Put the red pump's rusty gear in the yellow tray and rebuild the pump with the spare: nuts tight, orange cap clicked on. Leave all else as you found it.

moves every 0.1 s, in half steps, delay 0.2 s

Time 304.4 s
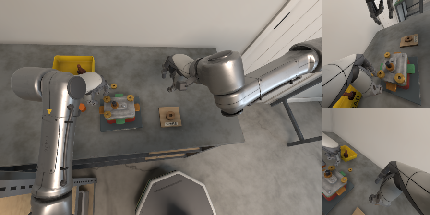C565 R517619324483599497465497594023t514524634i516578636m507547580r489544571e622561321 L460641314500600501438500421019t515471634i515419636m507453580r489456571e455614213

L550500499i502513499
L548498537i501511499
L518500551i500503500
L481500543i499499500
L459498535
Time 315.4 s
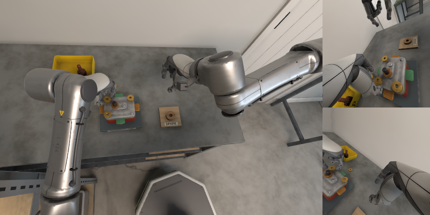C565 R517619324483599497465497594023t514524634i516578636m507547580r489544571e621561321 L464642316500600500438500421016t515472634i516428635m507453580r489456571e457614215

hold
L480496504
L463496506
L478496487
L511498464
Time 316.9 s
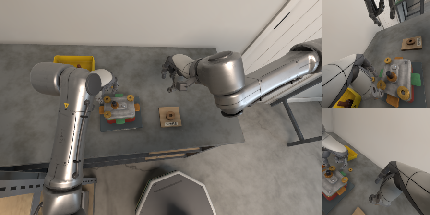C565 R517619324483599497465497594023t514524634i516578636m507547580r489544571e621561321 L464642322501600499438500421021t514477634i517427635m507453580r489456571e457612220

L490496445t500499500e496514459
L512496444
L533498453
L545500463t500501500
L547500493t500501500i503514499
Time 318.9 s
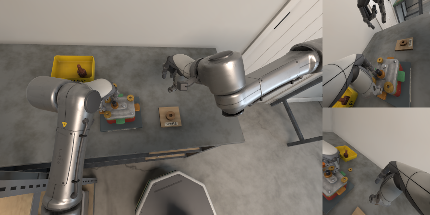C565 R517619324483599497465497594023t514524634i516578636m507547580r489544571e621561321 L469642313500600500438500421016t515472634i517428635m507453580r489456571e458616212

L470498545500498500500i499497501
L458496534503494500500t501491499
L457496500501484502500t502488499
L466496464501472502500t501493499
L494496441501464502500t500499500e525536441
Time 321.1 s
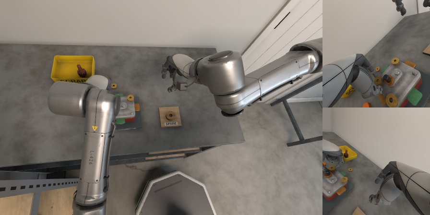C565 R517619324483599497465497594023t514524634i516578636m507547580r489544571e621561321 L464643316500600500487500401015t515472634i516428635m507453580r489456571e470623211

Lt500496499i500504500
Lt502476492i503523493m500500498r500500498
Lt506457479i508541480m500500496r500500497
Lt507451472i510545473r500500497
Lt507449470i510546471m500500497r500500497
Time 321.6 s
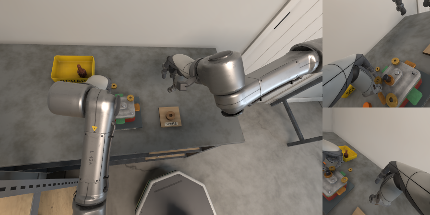C565 R517619324483599497465497594023t514524634i516578636m507547580r489544571e621561321 L464643316500600500487500401009t516467634i516431634m507453578r489456569e470623211

Lt508446465i511550466m500500497r500500497
L506496500500504500500t509446464i512551465m500500497r500500497
L504496502500528500500t508448465m500500497r500499497
L505496503500552500500t508449466i512554464m500500497r500499497
L504496505500566500500t507450467m500500497r500499497
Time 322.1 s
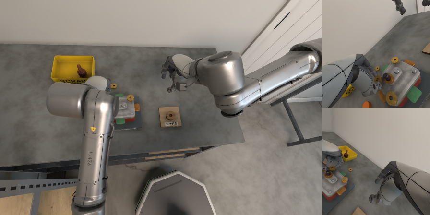C565 R517619324483599497465497594023t514524634i516578636m507547580r489544571e621561321 L464643315500600499480500402006t517463633i516428634m507453573r489456565e468622211

L504494505502570499500t507451467m500500497r500499497e444458530
L505494506502570499500t507451467m500499497
L505494506502566499500t507452468r500499499
L507494505500544500500t507452468r500499499
L507494505502520499500t507452469i513556464m500499499
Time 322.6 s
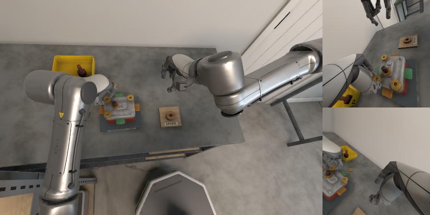C565 R517619324483599497465497594023t514524634i516578636m507547580r489544571e621561321 L464643315499600500430499428006t517461632i516427633m507452568r489454561e454612216

Lt507452469
Lt507452469
L511494501500508500500t507452469
L513494502500530500500t506452469
L513494502500552500500t506452469
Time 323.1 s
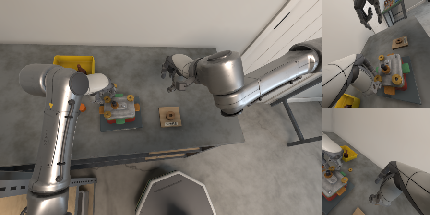C565 R517619324483599497465497594023t514524634i516578636m507547580r489544571e622561321 L463643316500600500424500435006t517461632i516427633m507451568r489454560e453610217

L511494501499544498500t506452469
L513494499t506453469i513557463
Lt506453469
Lt506453469
L511494501500508500500t506453469
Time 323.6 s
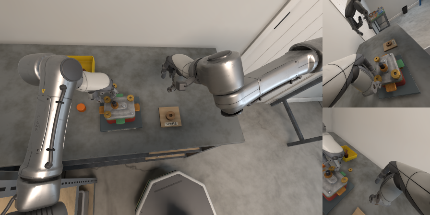C565 R517619324483599497465497594023t514524634i516578636m507547580r489544571e622561321 L463643316500600499410500455006t517461632i516427633m507451567r489454560e449605223

L511494501500532500500t506453469
L511494501502554499500t506453469
L511494501502544499500t506453469
Lt506453469
L513494502500506500500t505453469
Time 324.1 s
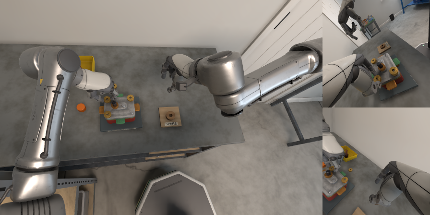C565 R517619324483599497465497594023t514524634i516578636m507547580r489544571e622561321 L463643316500600500402500479006t517461632i516426633m507451567r489454560e448601228

L511494504t505453469
Lt505453469
Lt503462480i509546477
Lt501486495i503518495
Lt500500499i500499500
Lt500499499
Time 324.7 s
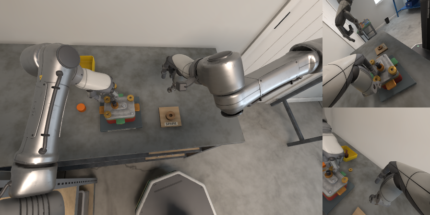C565 R517619324483599497465497594023t514524634i516578636m507547580r489544571e622561321 L463643315500600500402500481007t517462632i516427633m507451567r489454560e448601229

Li500497500
Lt501497499i500497500
Lt501498499i500496500
Lt500499499
hold
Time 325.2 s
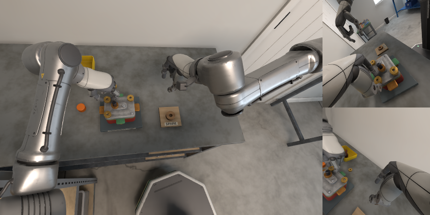C565 R517619324483599497465497594023t514524634i516578636m507547580r489544571e622561321 L464643316500600500402500481013t516467633i516425633m507451567r489454560e448600229

Li500501500
Lt501498498i500502500
L503496497i500503500
L503492497t501497498
L503482497t501496498i500503500
L504468499500498500500t501495498
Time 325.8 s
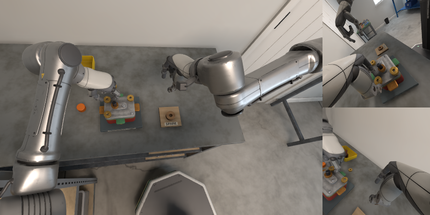C565 R517619324483599497465497594023t514524634i516578636m507547580r489544571e621561321 L464642316500600500402500481014t516468631i516425633m507451567r489454560e448600229

L503460500500490500500t500498500m500500501r500501501
L501462504500480500500t499507503i500498501m500501506r500502505
L503476521500470500500t498511504i500497502m500502508r500501506
L503490543500466500500t498510503i500497502m500502508r500501506
L506502559500466500500t499506502i500498501r500501506e529504536
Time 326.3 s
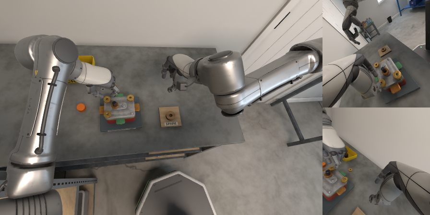C565 R517619324483599497465497594023t514524634i516578636m507547580r489544571e621561321 L464635317500600500404500472013t516468632i516426634m507452571r489455563e447600229

L505510564501464502500m500501504r500501505
L507516563501464502500m500500502
L506516561501464502500m500500502
L505522557501464502500m500499502r500500501
L503532553501464502500
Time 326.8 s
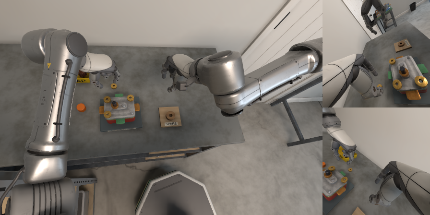C565 R517619324483599497465497594023t514524634i516578636m507547580r489544571e621561321 L465637332500600499417500444022t514476634i516423635m507454578r489456571e454601237

L503542534501466502500
L504552517503470503500
L503556503503482503500
L502552499
L500532497
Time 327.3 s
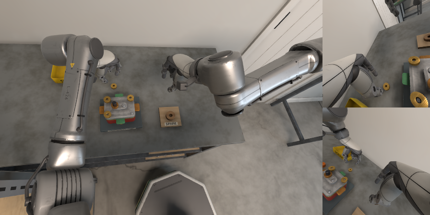C565 R517619324483599497465497594023t514524634i516578636m507547580r489544571e621561321 L465647342500600499437499422022t514476634i516423635m507453580r489456571e461604239

L500512497
hold
hold
L503496497
hold
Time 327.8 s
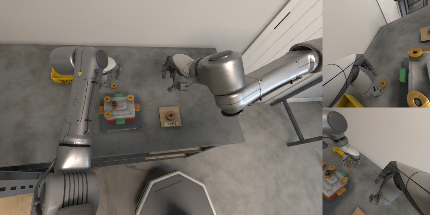C565 R517619324483599497465497594023t514524634i516578636m507547580r489544571e621561321 L465653342500600500438500422022t514476634i516423635m507453580r489456571e462605238

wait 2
L502514499500498500500
L503528500
L502532499
L502524499
L500520497
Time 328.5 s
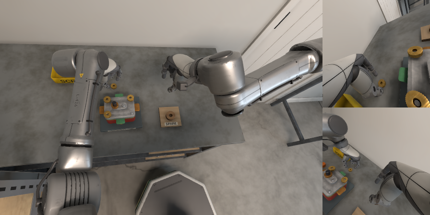C565 R517619324483599497465497594023t514524634i516578636m507547580r489544571e621561321 L465657342500600499438499421022t514476634i516423635m507453580r489456571e463606239

L503516497
L502508499
hold
hold
hold
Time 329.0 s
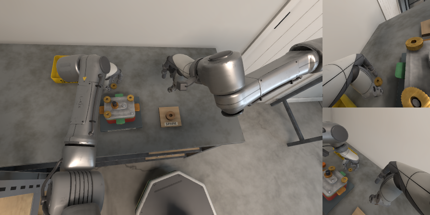C565 R517619324483599497465497594023t514524634i516578636m507547580r489544571e621561321 L465662342500600500438500421022t514476634i516423635m507453580r489456571e464606239

Lt501496500i500504500
Lt501494500i500507500
Li500505500
Lt501495500i500505500
Lt501496500i500505500
Lt500498500i500502500
Lt500493498i501507498m500500499r500500499
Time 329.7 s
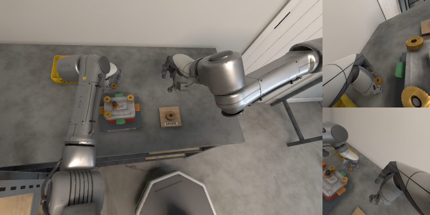C565 R517619324483599497465497594023t514524634i516578636m507547580r489544571e621561321 L465662342500600500438500421012t515470634i516429636m507453580r489456571e464606239

Lt501486495i502514495m500500497r500500497
Lt502481493i503519493m500500496
Lt502481494i503518494r500500497
L503486497t502481494i503518494m500500497r500500497
L503468497t502481494m500500497r500500497
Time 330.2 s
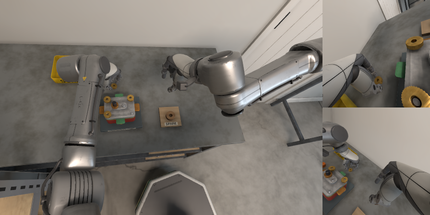C565 R517619324483599497465497594023t514524634i516578636m507547580r489544571e621561321 L465662342500600500438499421009t516467633i517432635m507453576r489456568e464606239

L500442497t501481494m500500497r500500497
L500414497t501481494m500500497r500499497
L506400489t502481494m500500497r500499497
L516398476t502481494m500500497r500499497
L530418452t502481494m500500497r500499497
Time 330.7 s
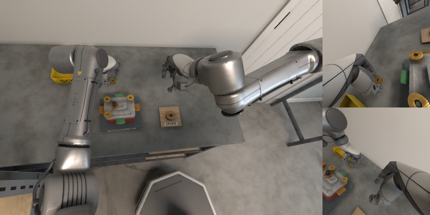C565 R517619324483599497465497594023t514524634i516578636m507547580r489544571e621561321 L466646342499600500438500421009t516468634i517432635m507453572r489455563e460605238

L548448424t502481494m500499497e499530450
L558476402t502481494r500499499e509546431
L563488395t502481494e514548424
L564494397t502481494m500499499e515542426
L562498398t502481494e518538426
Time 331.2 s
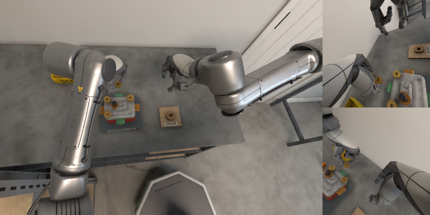C565 R517619324483599497465497594023t514524634i516578636m507547580r489544571e622561321 L477633323499600501439500421010t516468634i517432635m507452568r489454561e459613223

L553510414t502481494
L538524440t502481494
L522528468t502481494
L509516486t502481494
Lt502481494
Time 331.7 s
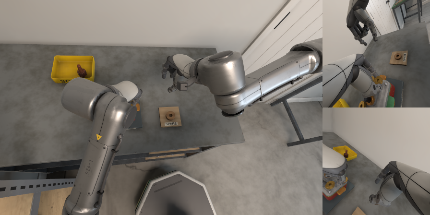C565 R517619324483599497465497594023t514524634i516578636m507547580r489544571e621561321 L488637305499600500438500421010t516468634i517432635m507451567r489454561e464620207

Lt502481494
Lt502481494
Lt502481494
Lt502481494
Lt502481494
Lt502481494
Lt502481494
Lt502481494
L502504499t502481494
L499512498t502481494
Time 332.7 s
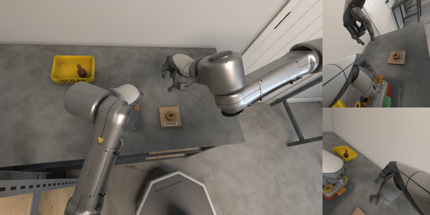C565 R517619324483599497465497594023t514524634i516578636m507547580r489544571e621561321 L488638305500600500438499421010t516468634i517432635m507451567r489454561e464620207

L499518498t502481494
L499518498t502481494
L502512499502516499500t502481494
L502504499502542499500t502481494
L502500499500560500500t502481494e455464539
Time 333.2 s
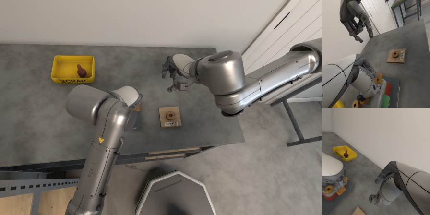C565 R517619324483599497465497594023t514524634i516578636m507547580r489544571e621561321 L488642305500600500435500424010t516468634i517432635m507451567r489454561e463621206

L502498499500568500500t501481494
L500496497500554500500t501482495
L500496497500528500500t501482494
Lt501482495
Lt501482495
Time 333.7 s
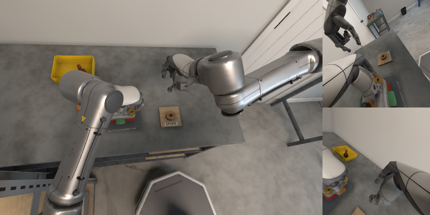C565 R517619325483599497465497594023t514524634i516578636m507547580r489544571e621561321 L488642305500600500409500459010t516467634i517431635m507451567r489454561e454613214

Lt501482495
Lt500491497i501510497
Lt500500499i500501500
Lt500501500i500499500
hold
Lt500501500
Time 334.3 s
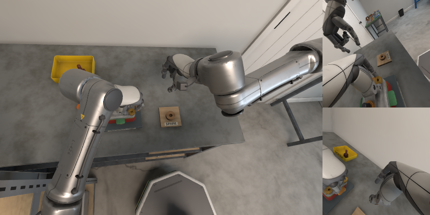C565 R517619324483599497465497594023t514524634i516578636m507547580r489544571e621561321 L487642305500600500409500459013t515469634i516429635m507451567r489454561e454613214

Li501500500
Lt500502500i501499500
hold
L491498505500492500500
L476496518500480500500
L474496507500468500500i499500500
L490496474500464500500e517524456
L513498448500464500500t500501500m500501505r500502504e530536437
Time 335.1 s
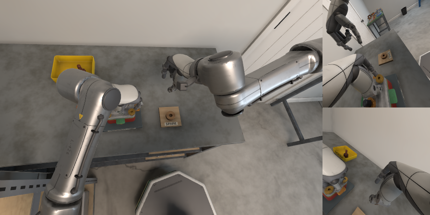C565 R517619324483599497465497594023t514524634i516578636m507547580r489544571e621561321 L484641307500600500413500451015t515470634i517427635m507451567r489454561e454613213

L535500446500464500500r500502505
L549500471498466501500i502511498r500501504
L557498517500470503500i503514498
L539498548500478500500m500501502r500500501
L501500550t500501500i500500501m500501504r500501503
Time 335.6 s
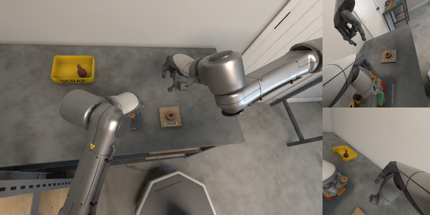C565 R517619324483599497465497594023t514524634i516578636m507547580r489544571e622561321 L489641299500600500430500428017t515471634i516424636m507452572r489456565e462620202

L470500539i499497501m500502504r500501504
L452498539504500502500m500501503
L453500519t502488499m499500502
L452498475t502488499
L472496447t501496500m500499502r500500501e486504454
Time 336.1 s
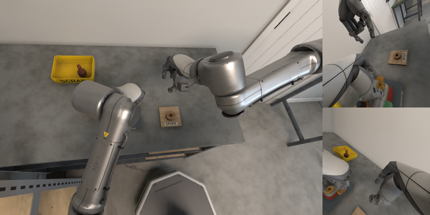C565 R517619324483599497465497594023t514524634i516578636m507547580r489544571e621561321 L487642310500600500438500421020t514477634i516427636m507454577r489457569e463619210

L507496447t500501501
L535498459m500499502r500500502
L545500463t500502500r500500501
L551500482i502512499
L552500521i502514498m500500501
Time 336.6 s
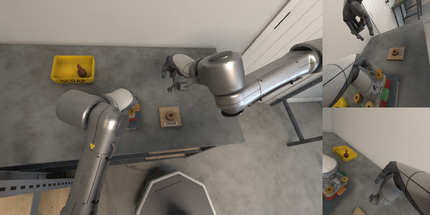C565 R517619324483599497465497594023t514524634i516578636m507547580r489544571e622561321 L486641301500600501438501421022t515472635i514416637m507453579r489457571e464622200

L534498545i501506499
L495498546i500500499
L469498538i500498500
L452498539
L453500519t502488499i499498501e483488514
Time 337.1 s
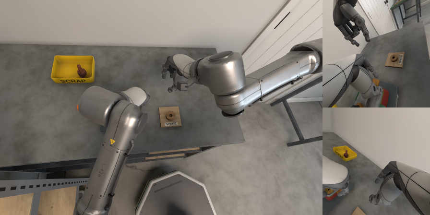C565 R517619324483599497465497594023t514524634i516578636m507547580r489544571e621561321 L493642305500600499438500422021t514478635i517429635m507453580r489457571e466622207

L453498477t502489499
L472496447t501497499
L505496448t500501500
L533498458
L545500463i501504499
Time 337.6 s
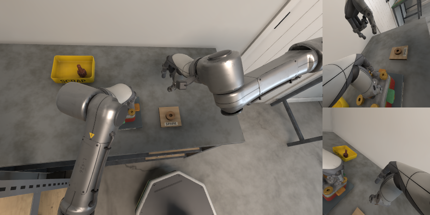C565 R517619325483599497465497594023t514524634i516578636m507547580r489544571e622561321 L482641304500600500438500422015t515470634i516425636m507453580r489457571e462620203

L551502482i503512498
L552500521i503514498
L534498545i501506499
L497498548i499500500e505492551
L469500538i499498501
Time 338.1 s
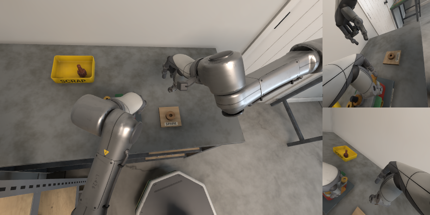C565 R517619324483599497465497594023t514524634i516578636m507547580r489544571e621561321 L493641303500600501438500422016t515472634i517428635m507453580r489457571e466622205

L453498538
L453498519t502487499
L451498477500500500500t502488499
L471498448t501497500
L505496448t500501500
